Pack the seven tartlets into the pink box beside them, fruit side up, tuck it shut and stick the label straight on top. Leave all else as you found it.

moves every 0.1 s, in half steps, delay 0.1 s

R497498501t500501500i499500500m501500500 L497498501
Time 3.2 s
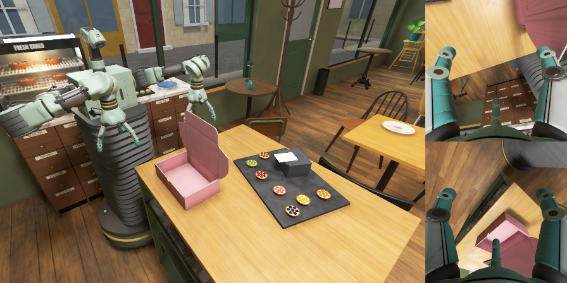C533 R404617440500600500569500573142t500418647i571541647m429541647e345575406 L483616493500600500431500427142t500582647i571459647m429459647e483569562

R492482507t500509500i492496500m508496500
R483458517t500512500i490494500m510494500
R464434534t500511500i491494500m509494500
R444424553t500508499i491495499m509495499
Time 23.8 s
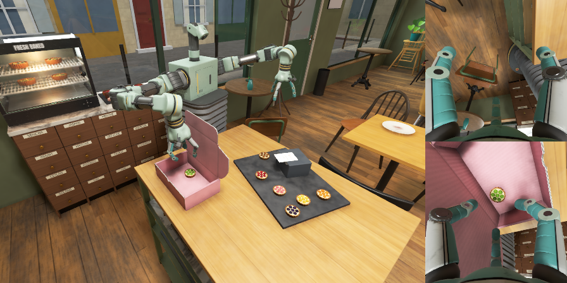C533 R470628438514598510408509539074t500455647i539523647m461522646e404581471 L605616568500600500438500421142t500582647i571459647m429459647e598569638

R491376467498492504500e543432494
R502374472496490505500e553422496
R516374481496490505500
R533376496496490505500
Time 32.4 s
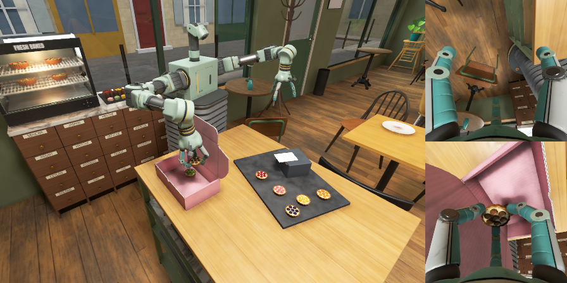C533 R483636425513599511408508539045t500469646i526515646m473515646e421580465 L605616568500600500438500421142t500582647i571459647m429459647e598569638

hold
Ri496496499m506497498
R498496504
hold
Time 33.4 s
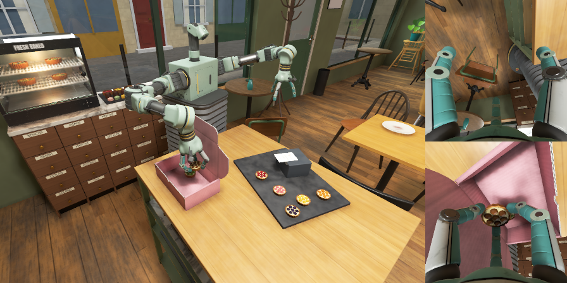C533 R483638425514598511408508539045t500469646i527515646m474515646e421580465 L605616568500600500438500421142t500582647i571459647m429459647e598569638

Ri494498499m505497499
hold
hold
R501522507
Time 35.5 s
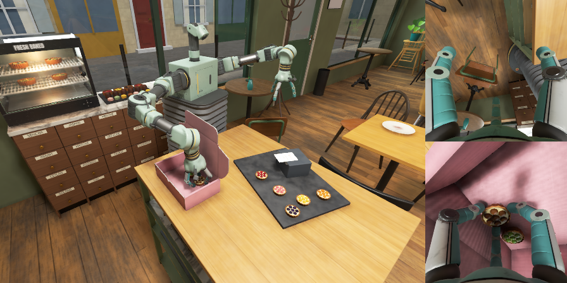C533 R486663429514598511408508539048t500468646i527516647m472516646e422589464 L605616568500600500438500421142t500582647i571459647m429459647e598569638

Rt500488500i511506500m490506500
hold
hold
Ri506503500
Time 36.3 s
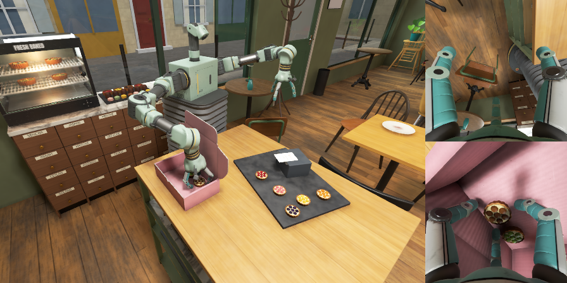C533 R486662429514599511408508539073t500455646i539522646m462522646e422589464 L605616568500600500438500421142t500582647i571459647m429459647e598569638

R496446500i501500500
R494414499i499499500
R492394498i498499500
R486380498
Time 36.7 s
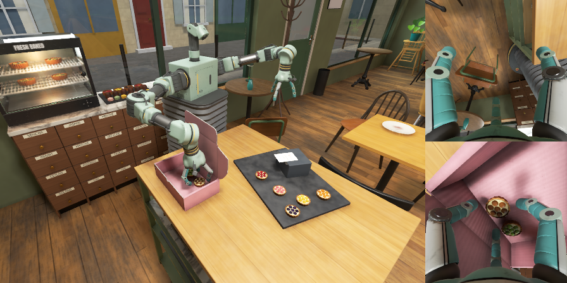C533 R485652428514598511408509539075t500455646i541523647m461522646e420585465 L605616568500600500438500421142t500582647i571459647m429459647e598569638

R478374494
R470372493
R466372493500502500500
R464372496499512502500
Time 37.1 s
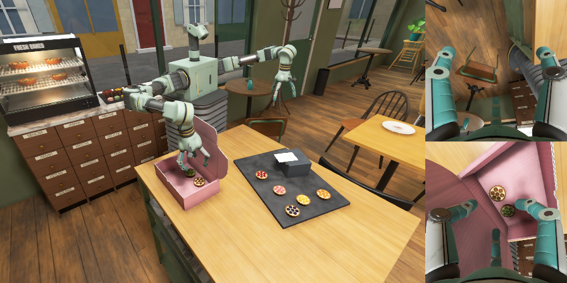C533 R481630426514598510408509539074t500455646i540523647m461522646e418577467 L605616568500600500438500421142t500582647i571459647m429459647e598569638

R465372499500522504500
R471372506500530504500
R481372513502536505500
R495380524502540505500
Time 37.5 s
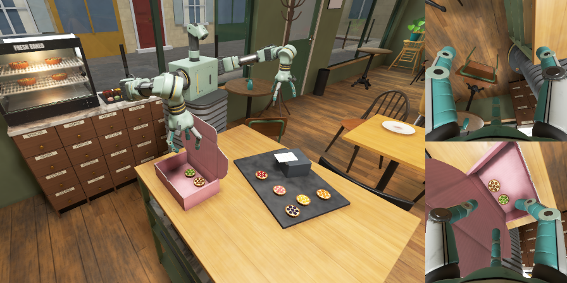C533 R475607426514599508415508552074t500455646i540523647m461522646e418567469 L605616568500600500438500421142t500582647i571459647m429459647e598569638

R511390534501542507500
R527410546501544507500
R539428554499544506500
R549448561501544507500
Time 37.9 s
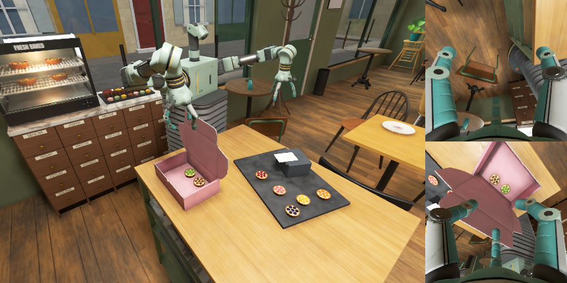C533 R476590430513599506429505570074t500455646i540523647m461522646e421559471 L605616568500600500438500421142t500582647i571459647m429459647e598569638

R554464563501544507500
R558482565502544505500
R562494567500544504500
R563506567500544504500
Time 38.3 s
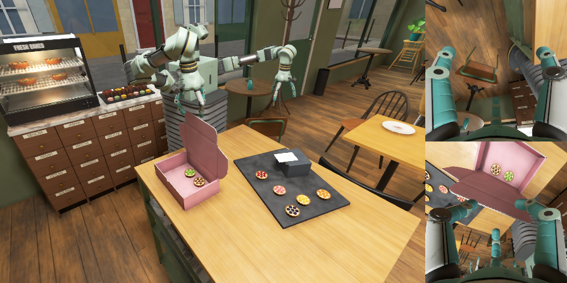C533 R486582441510599503451502587074t500455646i540523647m461522646e425555471 L605616568500600500438500421142t500582647i571459647m429459647e598569638

R567512574500544504500
R572522578502544505500
R575526584502544505500
R580532588502542505500
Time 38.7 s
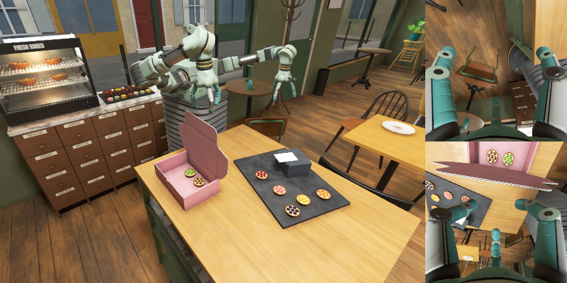C533 R498585454507600501477501597074t500455646i540523647m461522646e432557470 L605616568500600500438500421142t500582647i571459647m429459647e598569638

R583534592501540503500
R583538592501538503500
R581540591501536503500
R579544590503534504500
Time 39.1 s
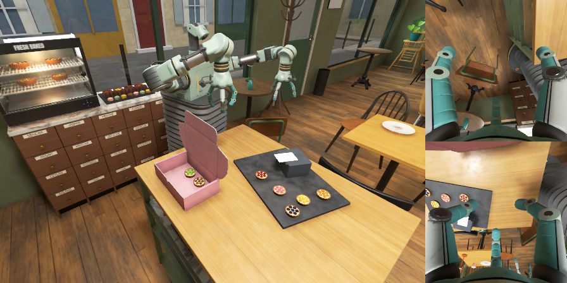C533 R513591470504600499502500600074t500455646i540523647m461522646e446561468 L605616568500600500438500421142t500582647i571459647m429459647e598569638

R580548588503532504500
R578552588501530503500
R576556587501528503500
R576558587501522503500
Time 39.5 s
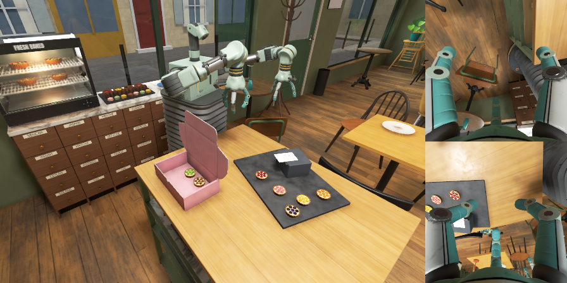C533 R528601486501600500523500597074t500455646i540523647m461522646e464566468 L605616568500600500438500421142t500582647i571459647m429459647e598569638

R576558587502516501500
R576554587500510500500
R574552588
R575544590
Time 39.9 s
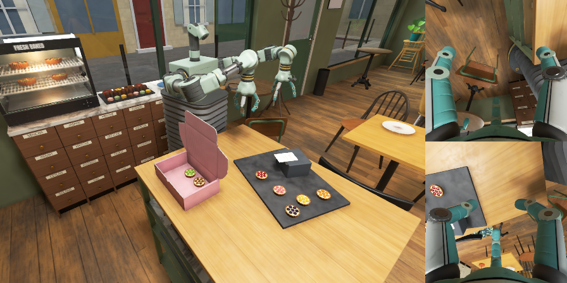C533 R542611502499600500534500594074t500455646i540523647m461522646e482574473 L605616568500600500438500421142t500582647i571459647m429459647e598569638

R576536591
R572518587
R560506575
R537496548
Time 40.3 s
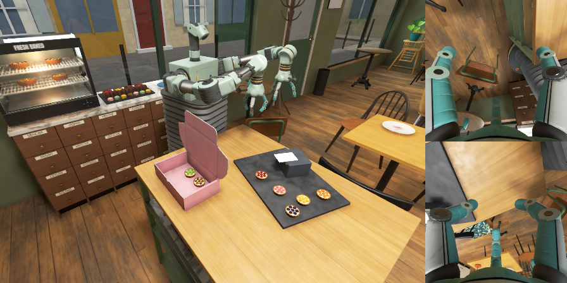C533 R557619518499600500535501594074t500455646i540523647m461522646e499579483 L605616569500600500438500421142t500582647i571459647m429459647e598569638

hold
hold
R495498497
hold
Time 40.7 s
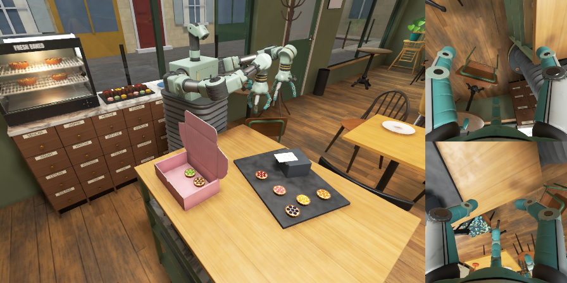C533 R562618524500600500535501594074t500455646i540523647m461522646e505578488 L605616569500600500438500421142t500582647i571459647m429459647e598569638

hold
hold
R496498500
R495498497
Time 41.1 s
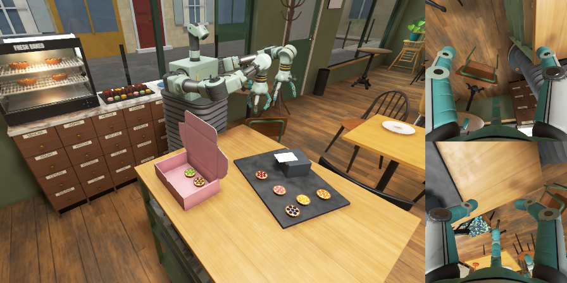C533 R562619524500600500535500594074t500455646i540523647m461522646e505578488 L605616569500600500438500421142t500582647i571459647m429459647e598569638

hold
hold
hold
hold
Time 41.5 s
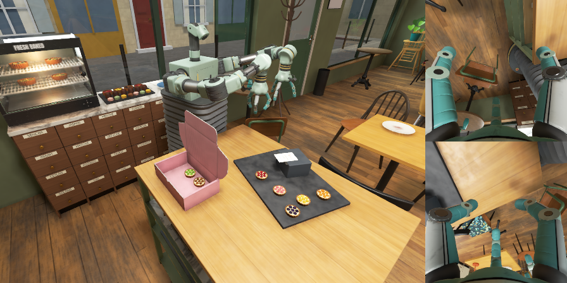C533 R561619524500600500534500594074t500455646i540523647m461522646e505578487 L605616569500600500438500421142t500582647i571459647m429459647e598569638

B499499501
B497496504
B494492508
B490487512
B486481516
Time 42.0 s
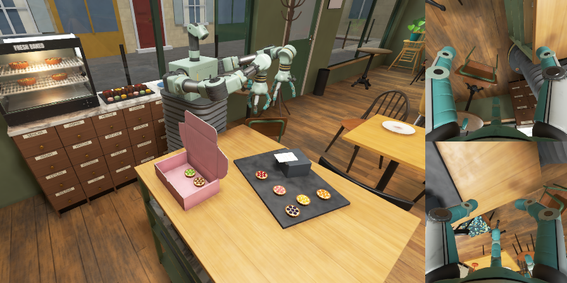C533 R561619525499600500533501594074t500455646i540523647m461522646e504578487 L604616570500600500439500420142t500582647i571459647m429459647e596569639

B483476520
B480472524
B477468528
B474464532
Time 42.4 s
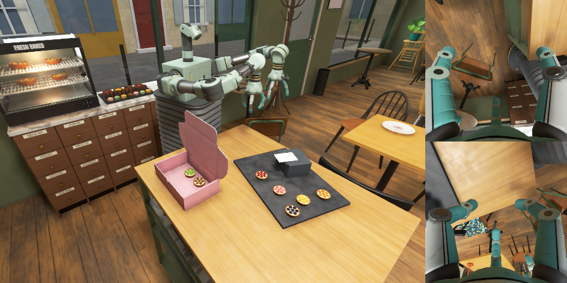C533 R552619527500600500527500596074t500455646i540523647m461522646e497578485 L592616575500600500445500417142t500582647i571459647m429459647e578569644

B471460536
B469456538
B466453541
B464450544
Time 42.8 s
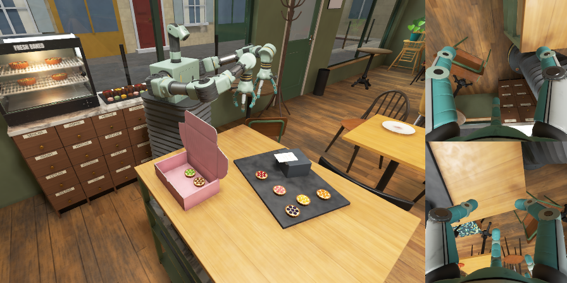C533 R542619530500600500518501598074t500455646i540523647m461522646e491578484 L577616581500600500453500412142t500582647i571459647m429459647e559569648

B463447547
B462444548
B460442550
B458440552
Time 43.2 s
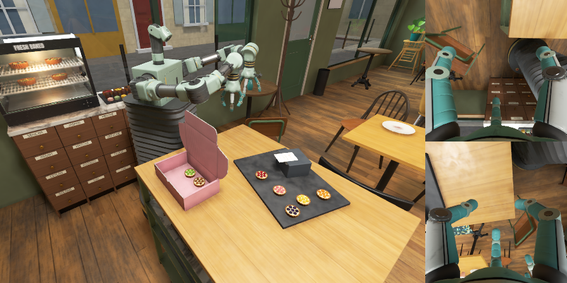C533 R525619532500600499505501600074t500455646i540523647m461522646e482578479 L553616587500600500465500406142t500582647i571459647m429459647e526569651

B458438553
B457437554
B457437555
B457437555
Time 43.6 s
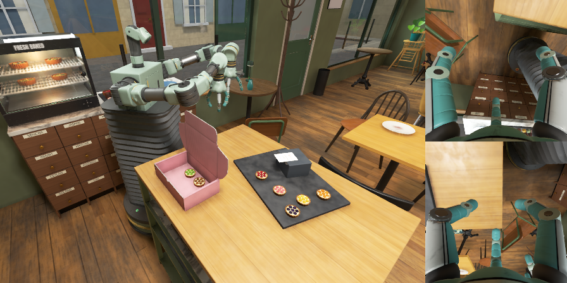C533 R505619531500600499489501599074t500455646i540523647m461522646e471578472 L525616590500600500480500402142t500582647i571459647m429459647e488569649

B457437554
B457438554
B458439553
B458440552
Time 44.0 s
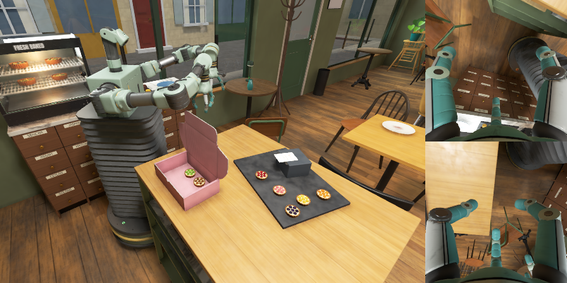C533 R486619527500600499474500596074t500455646i540523647m461522646e461578464 L496616589500600500496500400142t500582647i571459647m429459647e450569641

B459442550
B461444549
B463446547
B465449544
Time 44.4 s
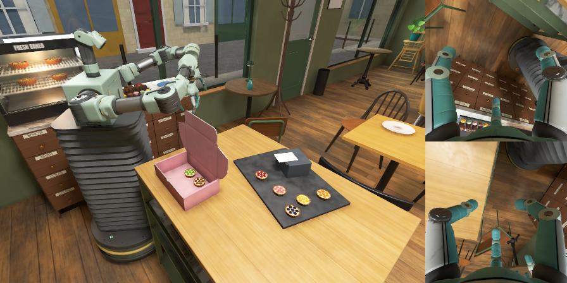C533 R469619521500600500460500591074t500455646i540523647m461522646e454578455 L469616583500600500510500401142t500582647i571459647m429459647e416569628

B467453541
B469456538
B471459536
B474463532
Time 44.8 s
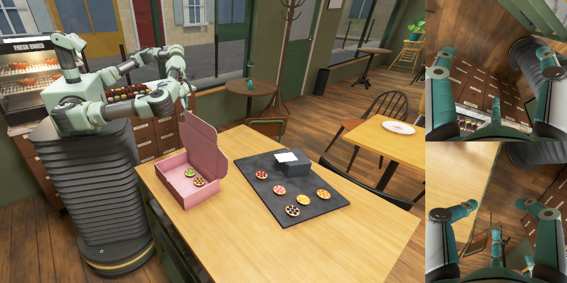C533 R456619514500600500449500586074t500455646i540523647m461522646e448578447 L448616576500600500523500403142t500582647i571459647m429459647e390569614

B476468529
B479472525
B483477521
B487481516
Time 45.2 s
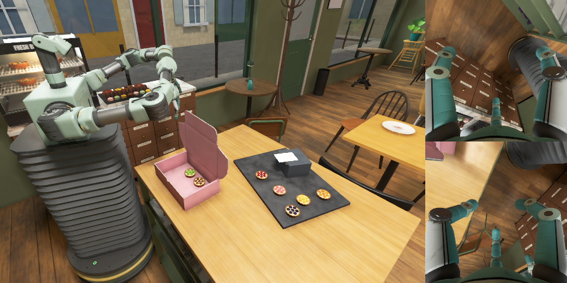C533 R446619508500600500441500581074t500455646i540523647m461522646e445578440 L434616569500600500531500405142t500582647i571459647m429459647e373569602

B490486512
B493491508
B496496504
B498497502
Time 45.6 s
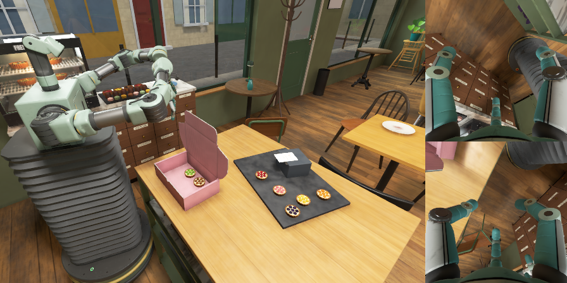C533 R443619504500600500438500579074t500455646i540523647m461522646e444579437 L428616565500600500535500406142t500582647i571459647m429459647e365569596

B498494504
B497489508
B495484512
B494478515
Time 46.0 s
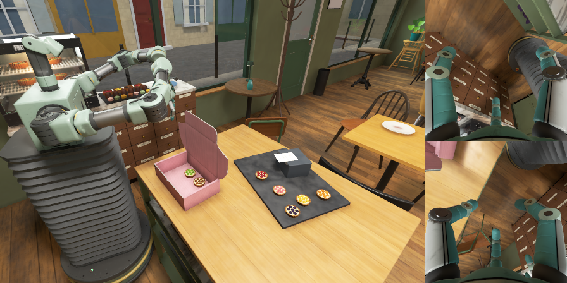C533 R442619505500600499437501578074t500455646i540523647m461522646e444578436 L426617565500600499536500407142t500582647i571459647m429459647e363569594

B492473519
B490468523
B489463526
B488458529
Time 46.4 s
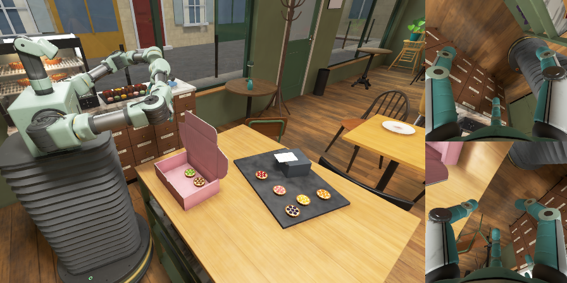C533 R441619499500600500433500574074t500455646i540523647m461522646e447578431 L422616558500600500541500409142t500582647i571459647m429459647e357569584

B487454532
B486450535
B485446538
B484442541
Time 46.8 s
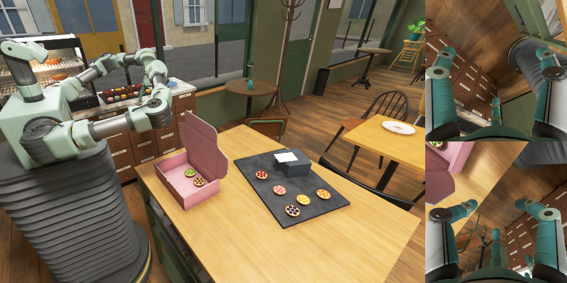C533 R439619490500600499427501568074t500455646i540523647m461522646e451578423 L415616547500600500549500413142t500582647i571459647m429459647e348569567

B483439543
B483436545
B482433547
B482431548
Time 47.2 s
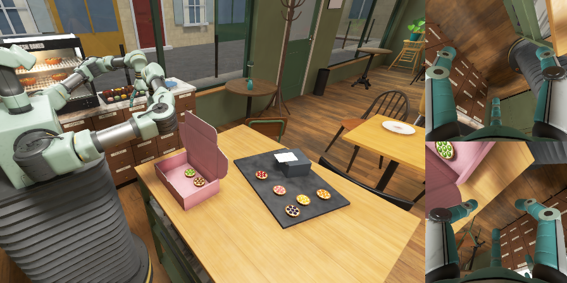C533 R438619475500600500418501557074t500455646i540523647m461522646e461578410 L406616529500600500561500421142t500582647i571459647m429459647e336569536

B481429549
B481428551
B480427552
B480426552
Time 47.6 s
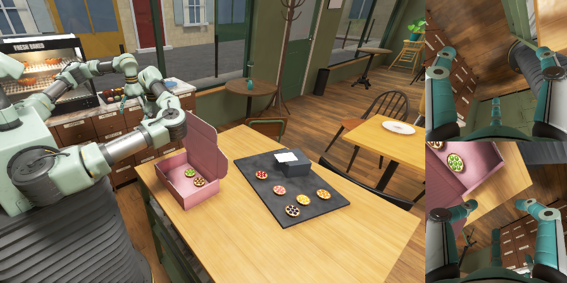C533 R440619463500600500411500546074t500455646i540523647m461522646e469578402 L401616511500600500571500429142t500582647i571459647m429459647e331569513

B480425552
B481425552
B481426551
B481428551
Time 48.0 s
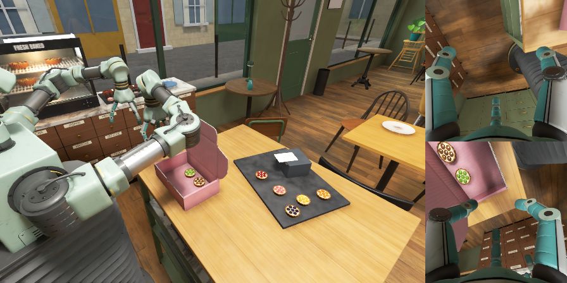C533 R443619448500600500405501532074t500455646i540523647m461522646e481578392 L397616490500600500581500441142t500582647i571459647m429459647e328569481

B481429550
B481430549
B481432547
B482435546
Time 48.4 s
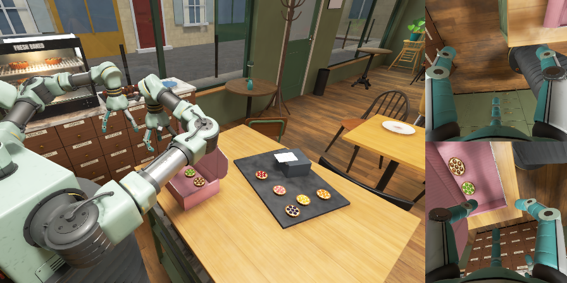C533 R449619433500600500401500516074t500455646i540523647m461522646e498578383 L397616467500600500589500455142t500582647i571459647m429459647e331569443

B483438544
B484441541
B485445539
B486448536
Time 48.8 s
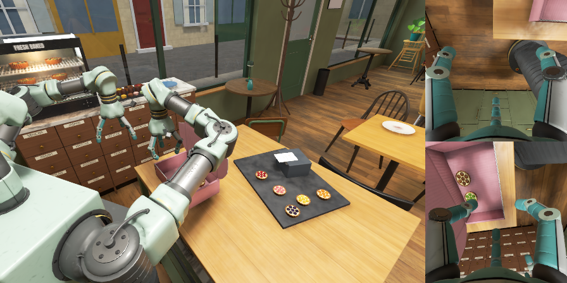C533 R456619421500600500400500503074t500455646i540523647m461522646e509578379 L400616449500600500594500466142t500582647i571459647m429459647e337569418

B487452534
B488457530
B489462527
B490466524
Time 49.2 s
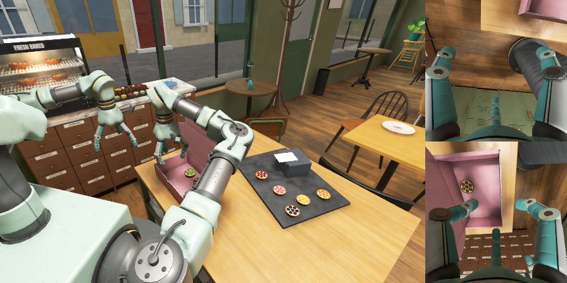C533 R461619415500600500400500494074t500455646i540523647m461522646e517578377 L403616437500600500597500475142t500582647i571459647m429459647e341569404

B491471521
B493476517
B494482513
B496487509
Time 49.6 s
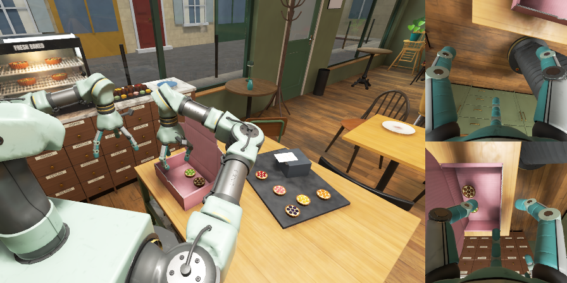C533 R465619410500600500401500488074t500455646i540523647m461522646e523578376 L405616428500600500598500481142t500582647i571459647m429459647e346569391

B497492505
hold
hold
hold
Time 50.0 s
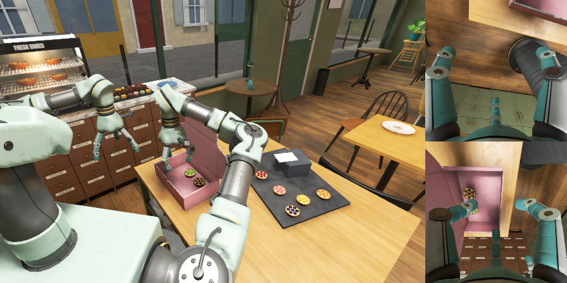C533 R466619408500600500401500486074t500455646i540523647m461522646e525578376 L407616426500600500598500483142t500582647i571459647m429459647e348569388

hold
hold
hold
R526492486
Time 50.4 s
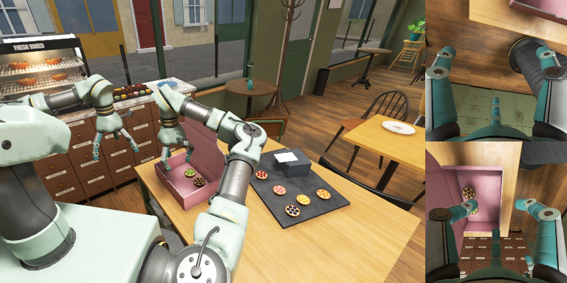C533 R466619409500600500401500486074t500455646i540523647m461522646e525578376 L406616426500600500598500483142t500582647i571459647m429459647e348569388

R549488476
R580498462
R599514454
R612528449500498500500
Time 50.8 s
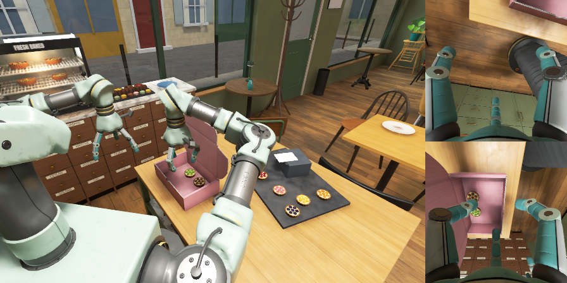C533 R473618405500600500401500486074t500455646i540523647m461522646e532578373 L406616426500600500598500483142t500582647i571459647m429459647e348569388

R614532450500496500500
R614534450
R612534449498496499500
R614532450498496499500
